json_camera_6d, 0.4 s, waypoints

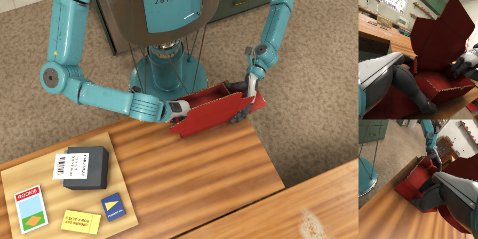R -7 -1 962, -4 39 92, 93 -31 17, 3, tips 16 35 123, 17 56 123, 6 50 71. L 159 -53 995, -87 43 24, -32 -87 37, 96, tips 15 23 117, 22 -115 120, 5 -109 125. Base. Camera 930, -1 -37 -93
{"right": {"position": [-0.007, -0.001, 0.962], "rotation": [-0.355, -0.866, 0.353, 0.934, -0.313, 0.172], "gripper": 0.003, "thumb": [0.016, 0.035, 0.123], "index": [0.017, 0.056, 0.123], "middle": [0.006, 0.050, 0.071]}, "left": {"position": [0.159, -0.053, 0.995], "rotation": [-0.369, -0.249, -0.895, -0.323, -0.869, 0.375], "gripper": 0.096, "thumb": [0.015, 0.023, 0.117], "index": [0.022, -0.115, 0.120], "middle": [0.005, -0.109, 0.125]}, "base": [0.000, 0.000, 0.000]}

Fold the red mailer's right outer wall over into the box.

{"right": {"position": [-0.007, 0.005, 0.978], "rotation": [-0.347, -0.872, 0.344, 0.938, -0.312, 0.153], "gripper": 0.000, "thumb": [0.017, 0.046, 0.120], "index": [0.017, 0.054, 0.121], "middle": [0.006, 0.049, 0.069]}, "left": {"position": [0.159, -0.052, 0.995], "rotation": [-0.369, -0.250, -0.895, -0.326, -0.867, 0.376], "gripper": 0.096, "thumb": [0.012, 0.018, 0.119], "index": [0.021, -0.107, 0.123], "middle": [0.005, -0.102, 0.126]}, "base": [0.000, 0.000, 0.000]}
